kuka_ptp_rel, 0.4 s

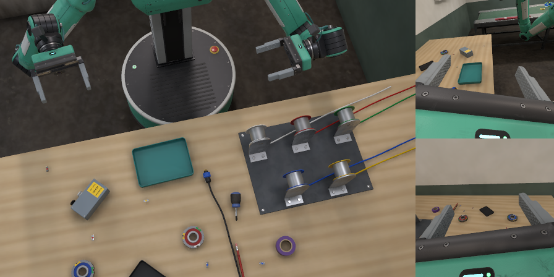R joints 16 47 29 144 -129 74 16, 492 -387 399, 99 13 -8, 14 -99 9, 110. L joints 33 27 4 116 -69 88 -48, 499 186 326, 2 -99 -14, -96 2 -28, 110. Torso joints 584. Base. Camera 1125 -175 1519, -34 10 -93, 25 97 2

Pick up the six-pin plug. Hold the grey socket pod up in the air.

R: PTP_REL {A1 0.30, A2 0.17, A3 -0.43, A4 0.14, A5 -0.26, A6 0.15, A7 0.34}
L: PTP_REL {A1 -0.14, A2 0.06, A3 0.21, A4 -0.10, A5 0.18, A6 0.10, A7 -0.16}
SET_base({forward 14.1, left 16.2, turn_left -0.21})
